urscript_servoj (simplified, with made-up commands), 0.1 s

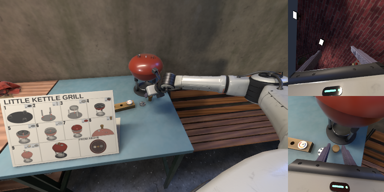R joints 74 57 -89 95 -134 52 58, 636 -333 48, 64 -4 -76, -7 -100 0, 48. L joints 117 -7 55 122 -40 -45 43, 183 701 653, 13 97 22, 61 10 -79, 128. Torso joints 378. Base. Head -27 40. Camera 146 -39 516, 68 -35 -64, -45 -89 0
right: servoj([1.2859, 0.9914, -1.5501, 1.6496, -2.3334, 0.9007, 1.0069])
right: rq_move(160)
left: servoj([2.0474, -0.1283, 0.9587, 2.1289, -0.6995, -0.7921, 0.7442])
left: rq_move(0)
set_torso([0.378])
set_base([0.000, 0.000, 0.0000])
set_head([-0.4710, 0.6986])

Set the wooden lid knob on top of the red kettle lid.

right: rq_move(240)
set_base([0.000, 0.000, 0.0001])
set_head([-0.4725, 0.6981])
